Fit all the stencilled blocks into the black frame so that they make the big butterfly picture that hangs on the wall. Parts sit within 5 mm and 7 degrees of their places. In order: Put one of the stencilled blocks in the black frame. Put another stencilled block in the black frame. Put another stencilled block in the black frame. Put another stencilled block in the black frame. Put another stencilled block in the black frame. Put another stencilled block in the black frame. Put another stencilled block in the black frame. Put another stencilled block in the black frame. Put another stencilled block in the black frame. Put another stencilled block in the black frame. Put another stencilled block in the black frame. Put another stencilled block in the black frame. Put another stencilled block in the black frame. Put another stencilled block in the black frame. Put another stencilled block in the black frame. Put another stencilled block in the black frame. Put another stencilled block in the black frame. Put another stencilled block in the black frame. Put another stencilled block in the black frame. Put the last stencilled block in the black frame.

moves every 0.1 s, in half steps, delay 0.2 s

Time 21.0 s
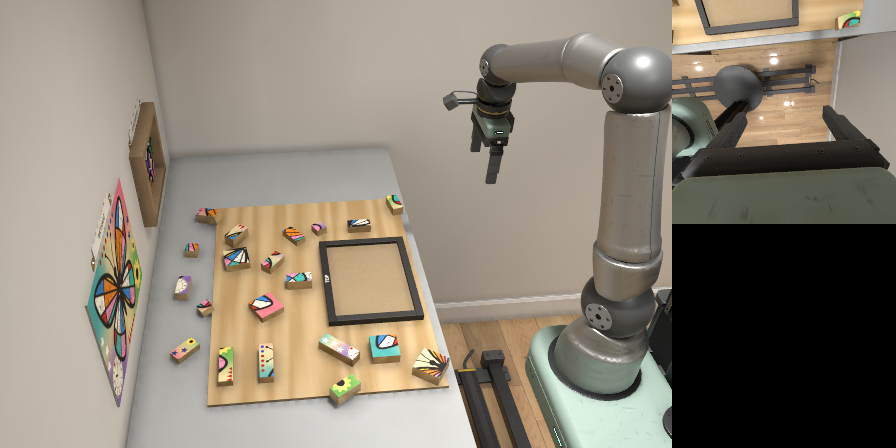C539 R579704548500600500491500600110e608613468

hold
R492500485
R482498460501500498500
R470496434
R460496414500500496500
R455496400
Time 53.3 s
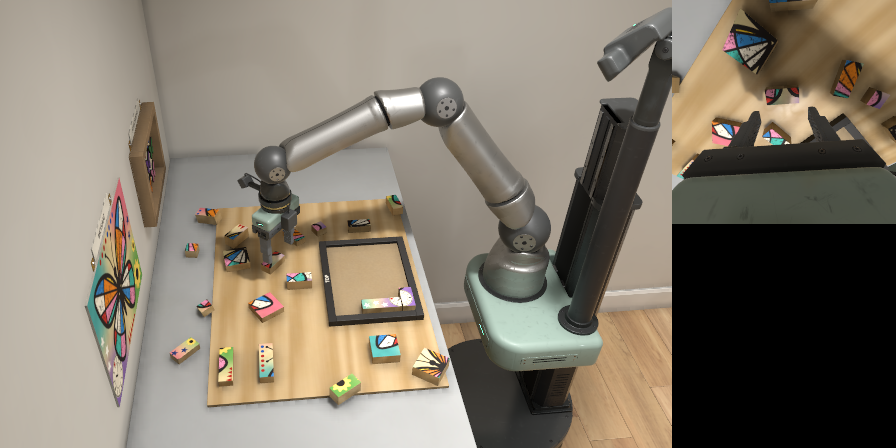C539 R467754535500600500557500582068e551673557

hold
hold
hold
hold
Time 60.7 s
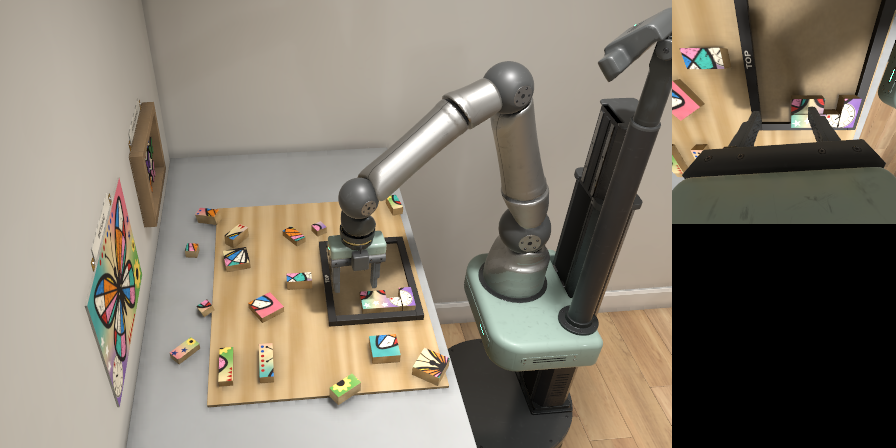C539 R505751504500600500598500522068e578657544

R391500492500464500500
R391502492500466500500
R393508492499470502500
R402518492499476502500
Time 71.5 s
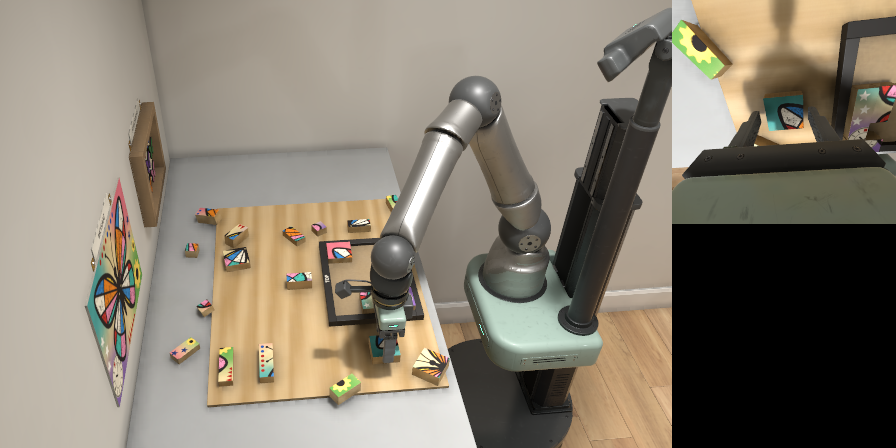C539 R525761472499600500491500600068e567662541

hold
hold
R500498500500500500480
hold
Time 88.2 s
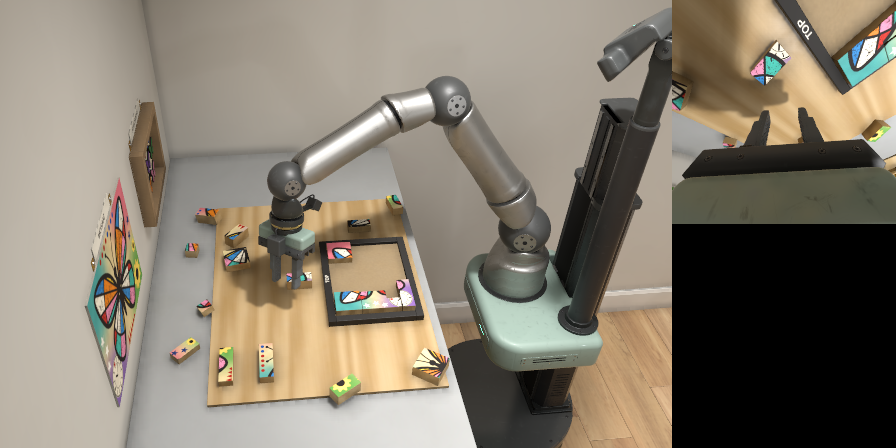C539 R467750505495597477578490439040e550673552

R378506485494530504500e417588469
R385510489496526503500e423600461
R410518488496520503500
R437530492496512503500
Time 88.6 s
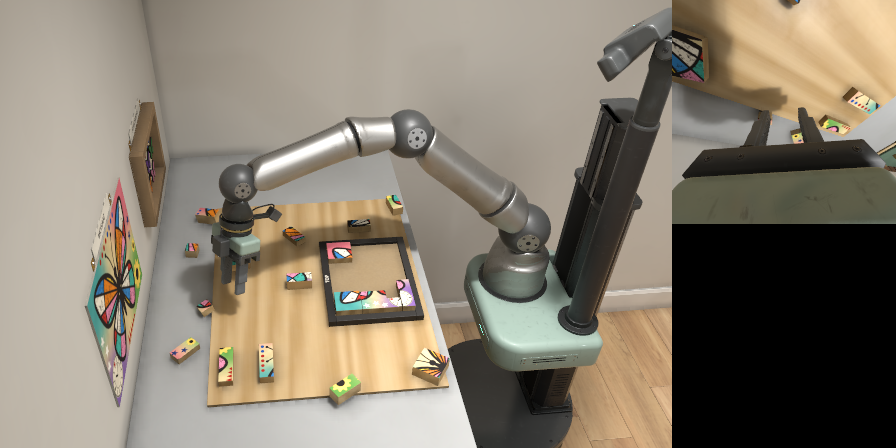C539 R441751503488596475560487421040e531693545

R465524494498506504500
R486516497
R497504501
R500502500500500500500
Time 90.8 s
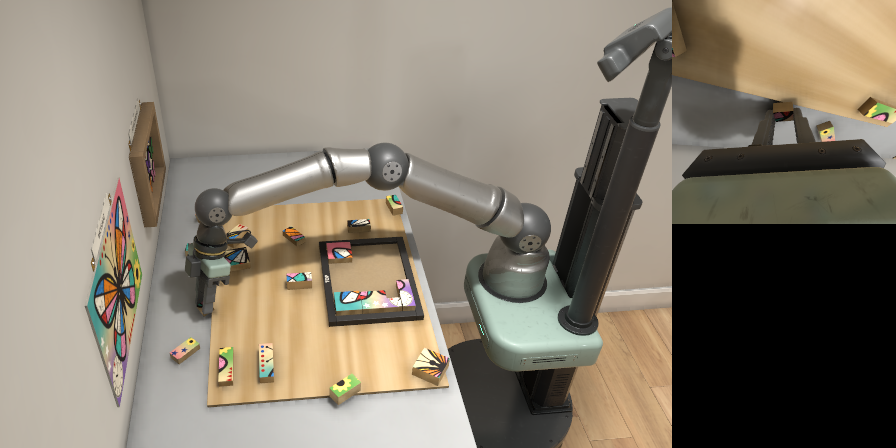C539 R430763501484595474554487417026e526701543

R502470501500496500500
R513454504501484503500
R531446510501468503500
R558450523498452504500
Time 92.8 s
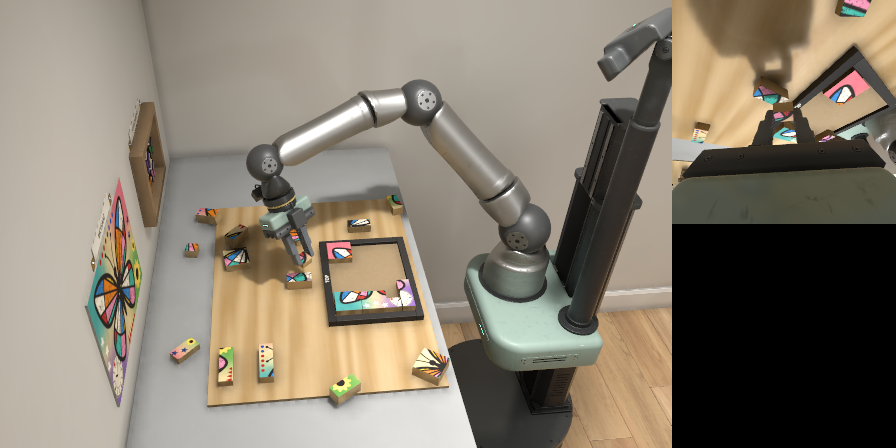C539 R487749525537590476559497581026e547681576

R577502539495438496500
R584504543496438494500
R586510544497442492500e539480521
R567518537498456495500e530488521
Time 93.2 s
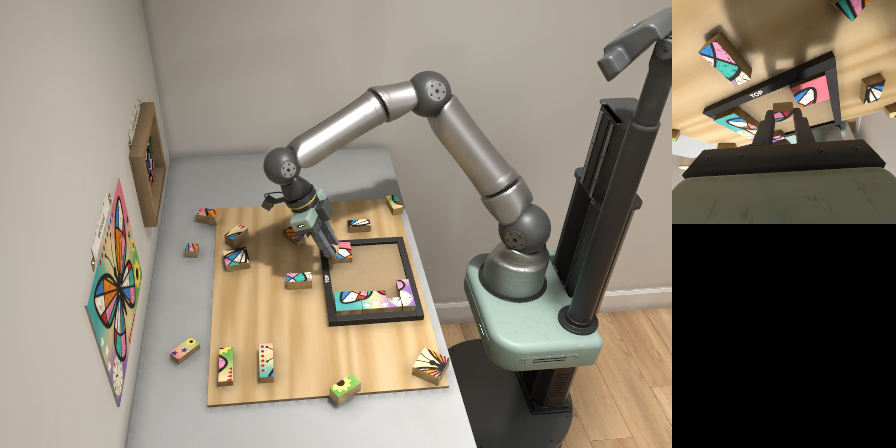C539 R504750534547588494516499599026e554677580

R544524524499472497500
R522520510499486497500
R507512503
hold
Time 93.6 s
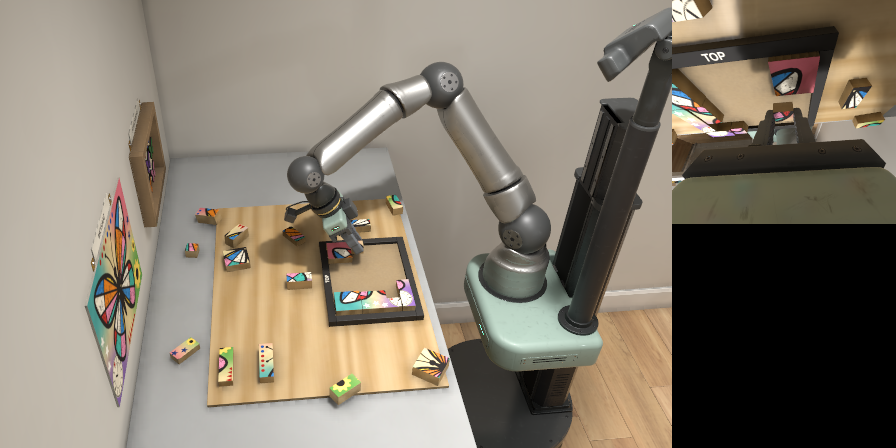C539 R515754540550587504491500600026e558675583

R500502500
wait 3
R500502500
R497506501
R497508501
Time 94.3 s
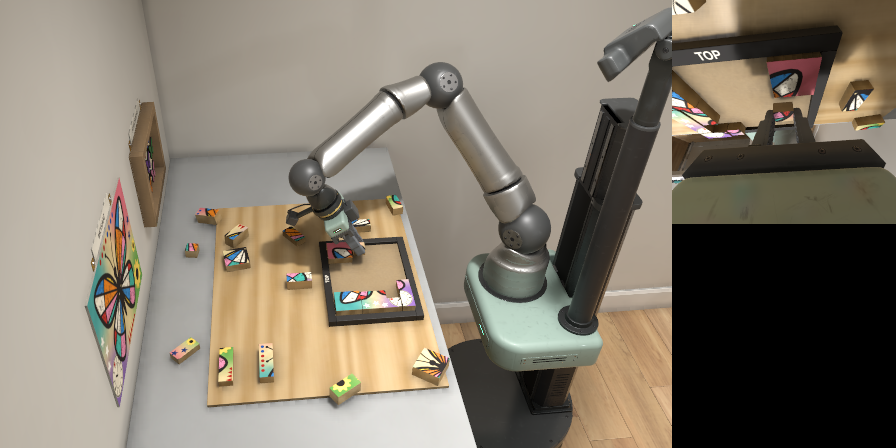C539 R515755540550587504491500600026e558675584

R497508501
R500508500
R498508499
R498508499
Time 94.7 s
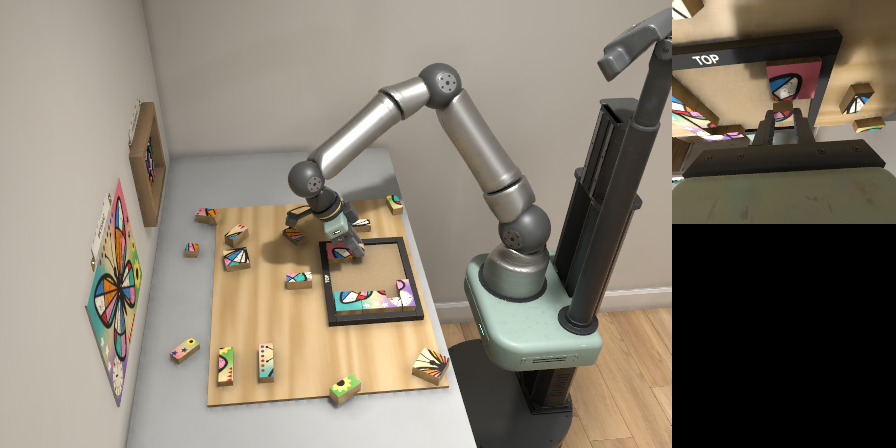C539 R515756540550586504492500600026e557676584

R499508502
R499510502
R500512500
R498510499
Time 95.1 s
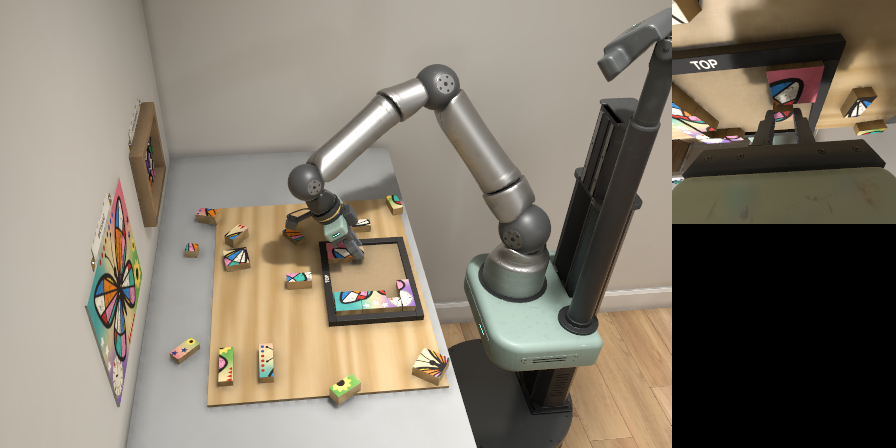C539 R515758540550586504491500600026e556677584

R500506500
hold
R500502500
hold
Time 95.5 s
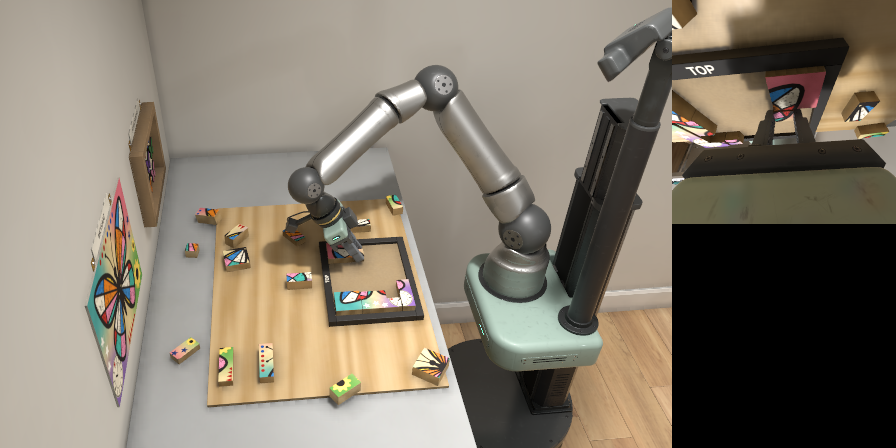C539 R515760540550586504491500600026e556677584

hold
hold
R500500500500500500510
R500500500500500500508
hold
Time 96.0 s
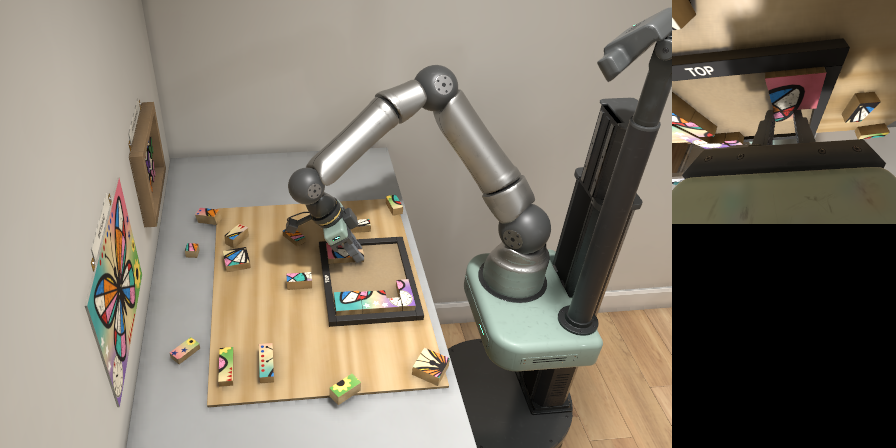C539 R515760540550586504492500600036e556677584

hold
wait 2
R500486500
R496468500502500501506
R480452508502502505500e514488498
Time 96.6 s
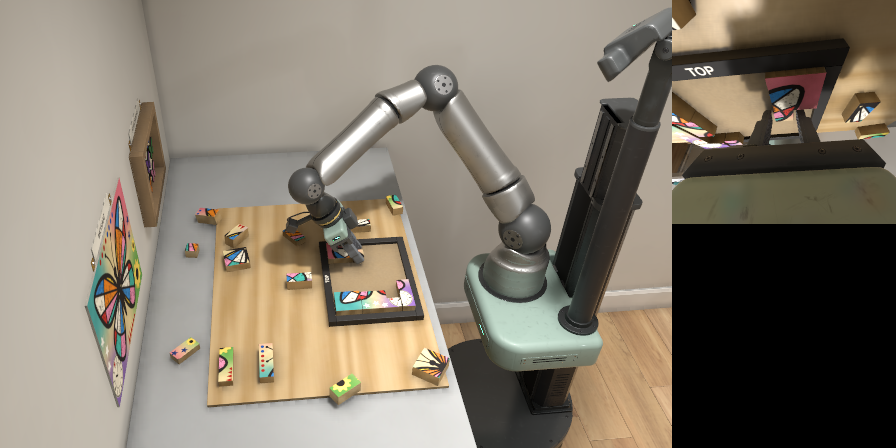C539 R515759540550586504492500600034e556677584

R459446516499506511500e513492502
R425458530498510517500e496504503
R397474539500510522500e477518502
R384490546503514526500e468526502
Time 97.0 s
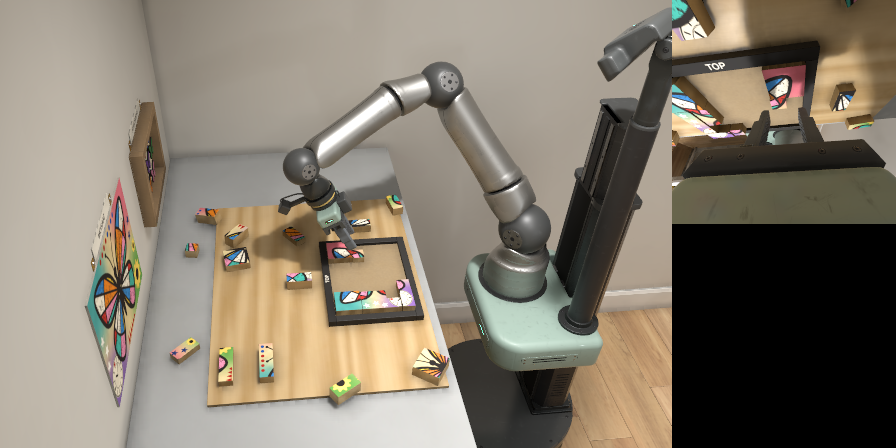C539 R505749543543590502496499600040e558675584

R381500549505516531500e469526500
R376504549507518537500e472524498
R376502549509520537500e471522495
R376502549509520537500e470522492
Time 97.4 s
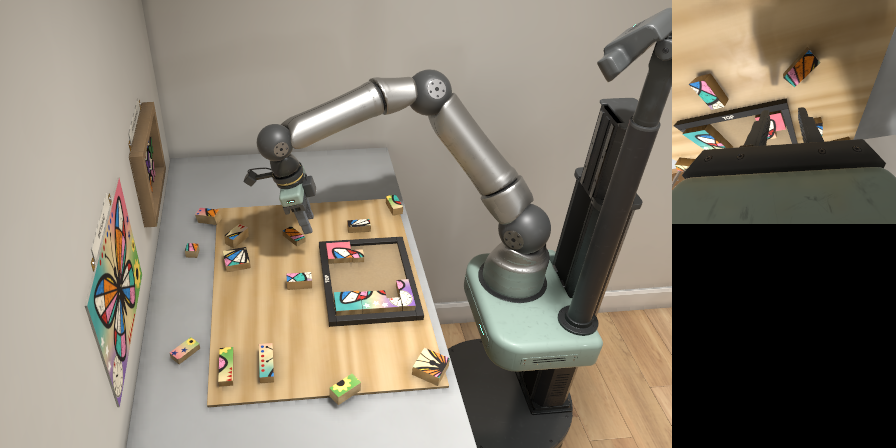C539 R479748554522598501508497600040e551681584

R375502551510520538500e467526491
R377502552511518537500e460534485
R377502552511518532500e452544479
R378504550511516528500e441556469
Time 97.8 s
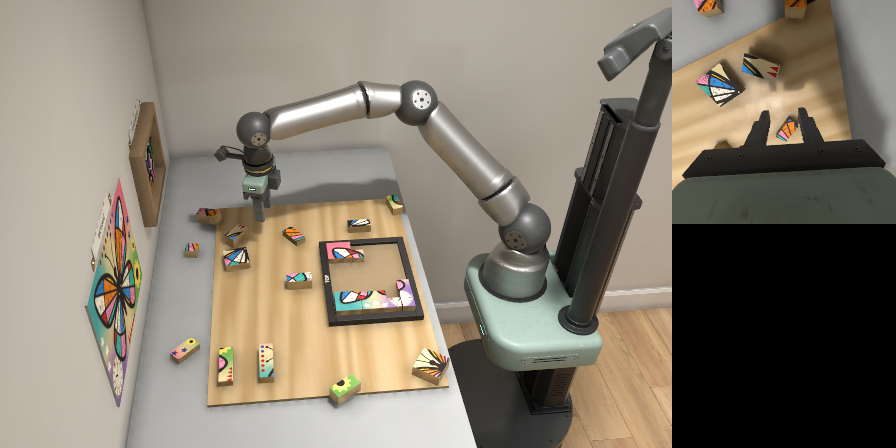C539 R452748565496600507524494597040e543688582

R386510547511512523500e438568463
R411520537507508517500
R439526526506506512500
R467520513
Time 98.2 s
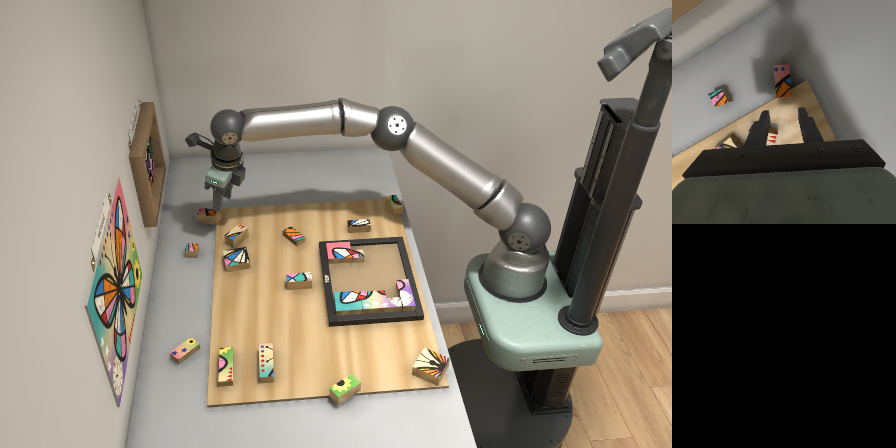C539 R429750575481597515535493594040e530702574

R487514505
R496506503
hold
hold
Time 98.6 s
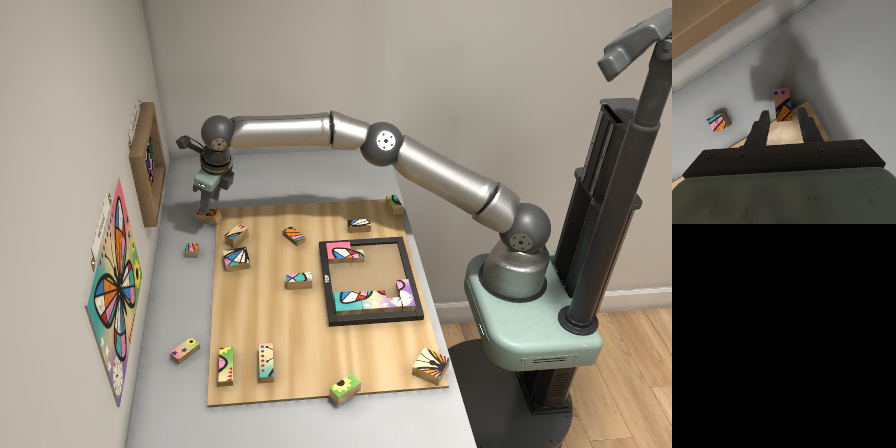C539 R425753577479596516536492593040e527706572

hold
hold
R501512498
R503526499499500502500
R502530501
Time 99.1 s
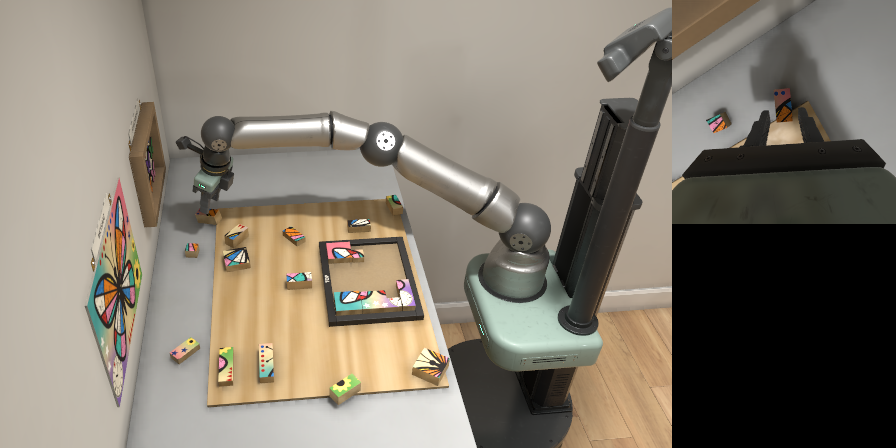C539 R425754577479596517536492593040e527706573

R504526500
R504518497
R502508501
hold
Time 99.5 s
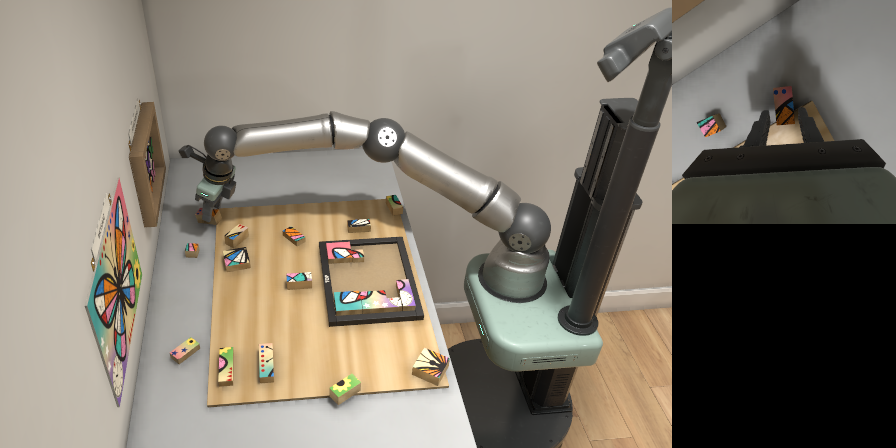C539 R425759577478596516536493593040e529705576

hold
R500500500500498500480
hold
R500500500500500500500
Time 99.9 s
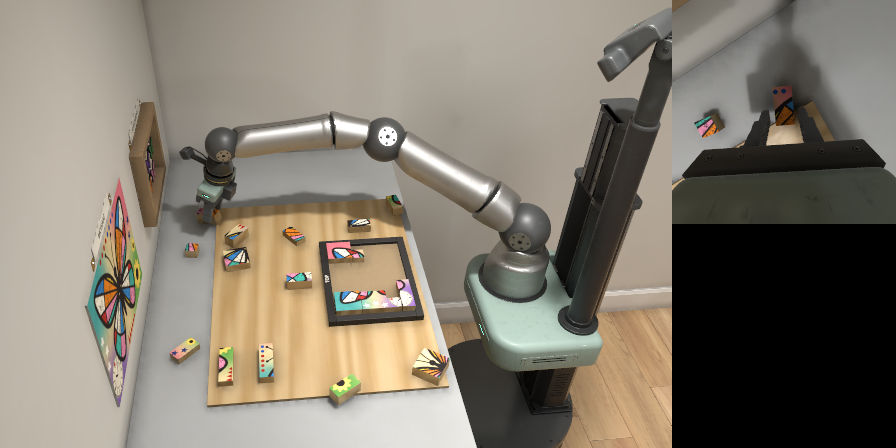C539 R425760577478596516535493593029e529705576

hold
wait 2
R500486500
R503470499
R512452494500498500500
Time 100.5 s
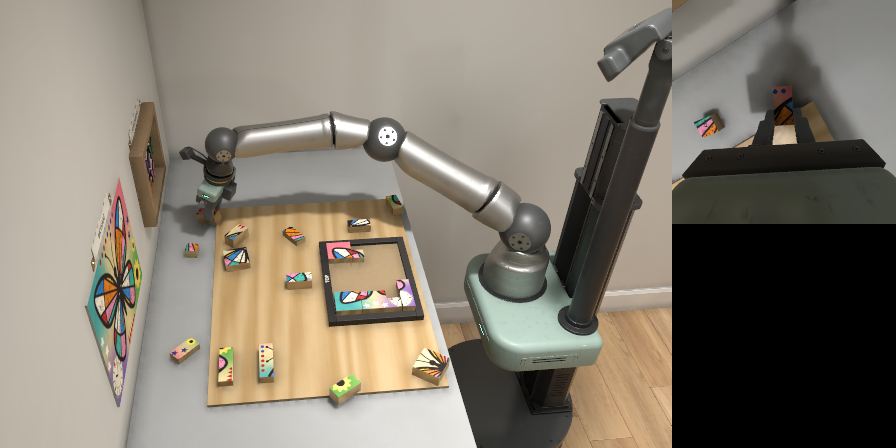C539 R425760577478596516535493593026e529705576

R527440486501496503500
R554446471500492504500
R582460455498488504500e582410537
R598480450498486504500e592412536
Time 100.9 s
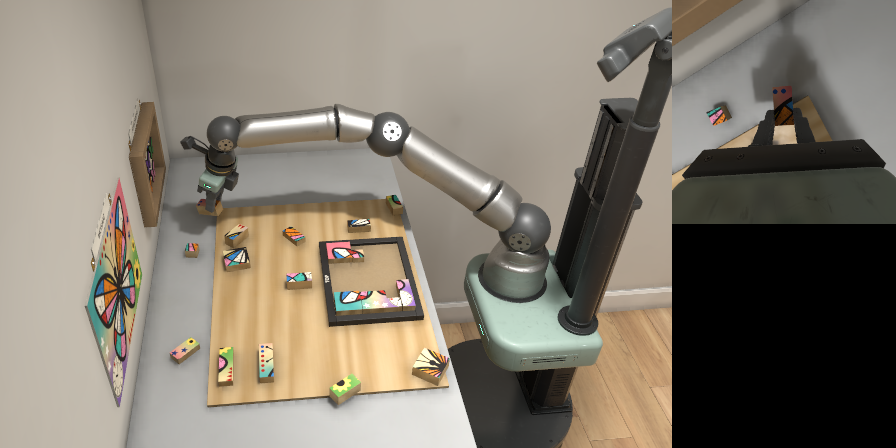C539 R430749575476596516533493594026e536694577

R601494447498486504500e592420520
R600500444497484505500e591428509
R600500444497482505500e590434502
R601500442497480505500e592438493
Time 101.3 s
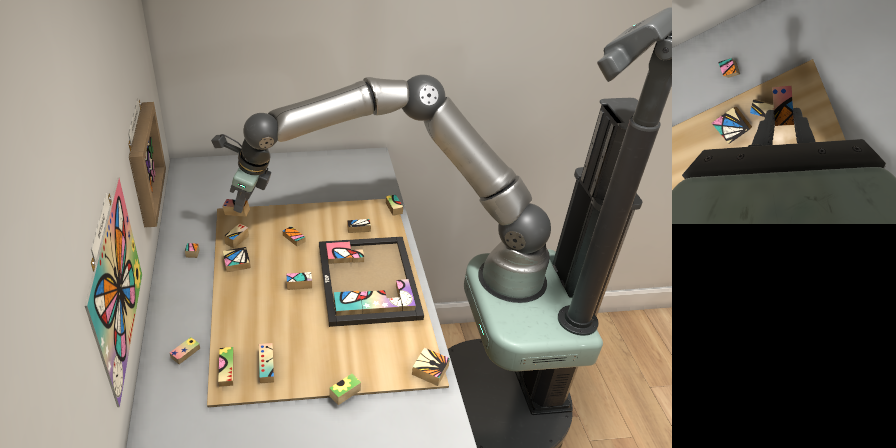C539 R451745564471595513523494597026e557676582

R599500441497480507500e592444485
R600500444497480507500e594448476
R598500445497480505500e592454467
R588500451496484503500e582464464
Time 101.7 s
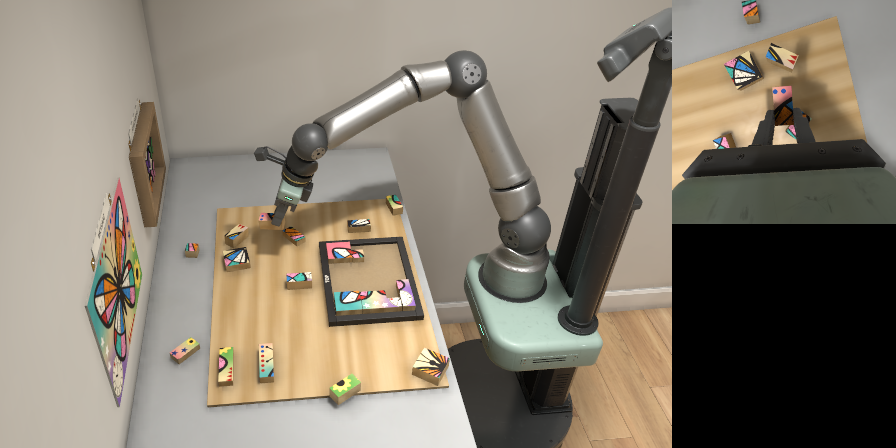C539 R473745551464593506509497600026e577663578

R576498457496488503500e576470457
R571500459496490503500e569476462
R576510457498490504500e557488497
R577516460499490502500e548500525
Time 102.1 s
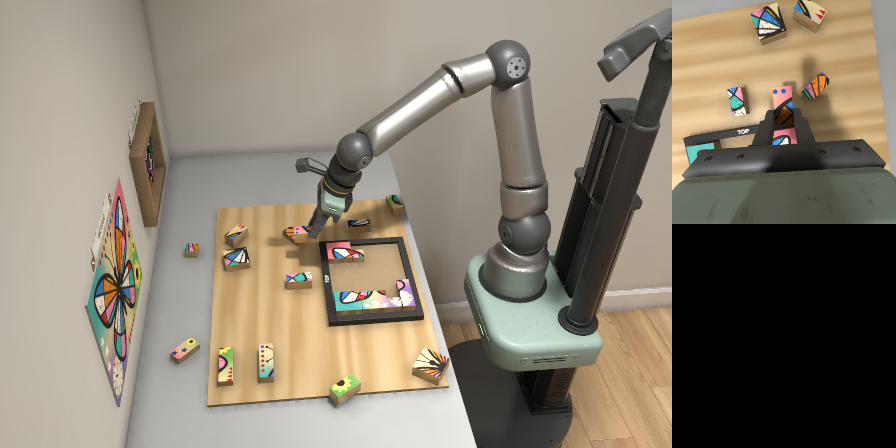C539 R490745542461592501499498600026e591657571

R560520467497492501500e532502520
R538526476497496501500e514500507
R520522487e505500498
R507512495e500500496
